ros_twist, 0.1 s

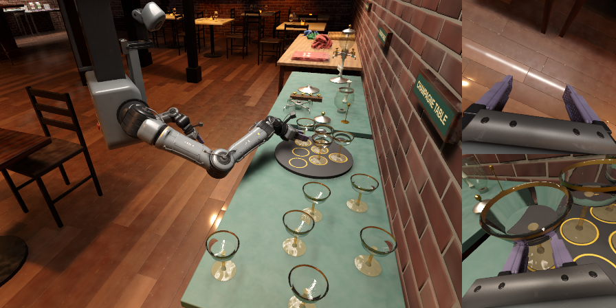R 793 -337 793, 88 -19 -44, -21 -98 0, 42. L 469 255 531, 42 -25 -87, -54 -84 -2, 94. Base. Camera -104 -1234 1450, 40 75 -53, 88 -48 -1

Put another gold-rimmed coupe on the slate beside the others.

right_twist: {linear: {x: -0.162, y: -0.048, z: 0.040}, angular: {x: 0.00, y: 0.00, z: -0.05}}
right_gripper: {position: 0.042}
left_twist: {linear: {x: 0.000, y: 0.000, z: 0.000}, angular: {x: 0.00, y: 0.00, z: 0.00}}
left_gripper: {position: 0.094}
cmd_vel: {linear: {x: 0.000, y: 0.000}, angular: {z: 0.00}}
